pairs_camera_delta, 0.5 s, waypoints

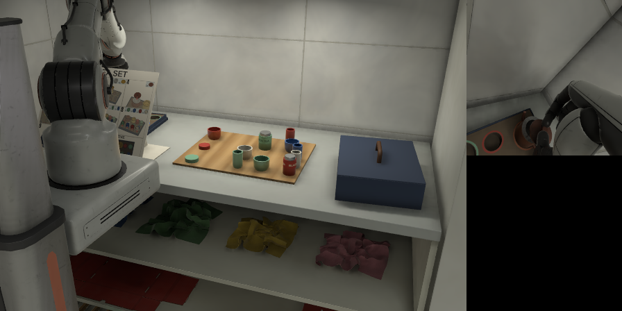R -479 -225 1758, -1 91 42, -29 -40 87, 1, tips 25 50 154, 26 81 156, 9 64 91, -15 60 82, -31 59 74. Base. Camera 580, 0 -92 -40

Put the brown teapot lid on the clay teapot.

position x=-14 y=+4 z=+9 rotation rx=+0.6 ry=-0.1 rz=+0.2 grip=-1 thumb thumb_x=+0 thumb_y=+2 thumb_z=-1 index index_x=+0 index_y=-3 index_z=-1 middle middle_x=+0 middle_y=+0 middle_z=+0 ring ring_x=+0 ring_y=+0 ring_z=+0 little little_x=+1 little_y=+0 little_z=+0 | base forward=+0 left=+0 turn_left=+0.0
